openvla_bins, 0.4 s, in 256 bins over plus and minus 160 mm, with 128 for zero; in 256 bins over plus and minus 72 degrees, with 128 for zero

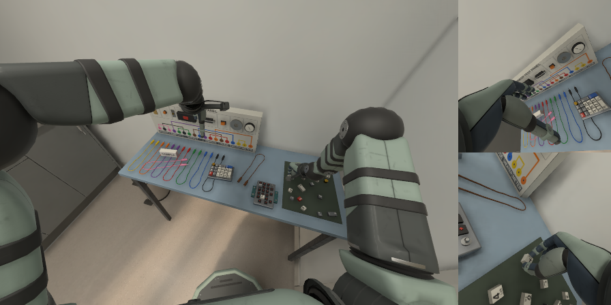R 305 116 760, 0 67 74, -1 -74 67, 5, tips 13 27 105, 13 52 106, 6 37 57, -9 35 51. L -93 -93 529, 0 68 73, 13 73 -68, 81, tips 13 10 103, 18 -89 104, 3 -89 105, -11 -90 102. Base. Camera 685, 0 -68 -73

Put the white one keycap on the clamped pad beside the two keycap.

107 130 112 128 97 95 0 128 128 128 128 128 128 128 128 128 128 128 128 128 128 128 128 128 128 255 128 128 128 128 128 128 128 128 128 128 128 128 128 128 128
